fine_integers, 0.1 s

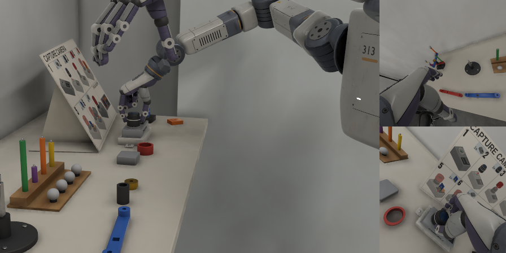R 406 -650 74, 0 1 -100, 92 -38 0, 20, tips 16 22 124, 16 70 125, 7 45 62, -10 43 56, -22 41 51. L 624 -38 346, 0 0 -100, -100 0 0, 96, tips 15 12 123, 21 -106 124, 4 -106 125, -13 -107 122, -28 -104 102. Camera 889 675 447, -43 -86 -27, -90 44 4
40566,-65049,7362,-26059,-17440,-33,2011,1598,2211,12417,1584,6976,12538,664,4467,6241,-1007,4340,5568,-2168,4137,5121,62439,-3758,34555,22221,-22207,-16,9600,1505,1198,12309,2111,-10564,12424,396,-10618,12530,-1256,-10691,12154,-2816,-10436,10223

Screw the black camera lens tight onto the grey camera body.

40523,-64992,7280,-28257,-13581,-29,508,1750,4005,12000,1800,5057,12003,662,4469,6232,-1021,4372,5533,-2099,4052,5207,62387,-3750,34597,22226,-22203,-4,9600,1504,1197,12309,2112,-10564,12424,396,-10618,12530,-1257,-10691,12154,-2817,-10436,10223
